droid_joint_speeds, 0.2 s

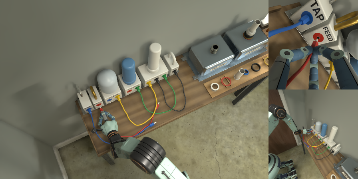R joints -26 42 112 32 -53 47, 597 202 63, 91 0 -41, 20 -87 45, 2, tips 0 -9 145, 5 3 144, -9 7 146. Torso joints 235. Base. Camera 173 210 1414, 33 -16 -93, -44 -90 -1

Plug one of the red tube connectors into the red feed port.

[0.01, 0.07, -0.07, -0.04, -0.10, 0.02, 1.00, 0.000, 0.000, 0.000, 0.000, 0.000, 0.000, 0.000, 0.000, 0.000, 0.000, 0.000, 0.000, 0.00]
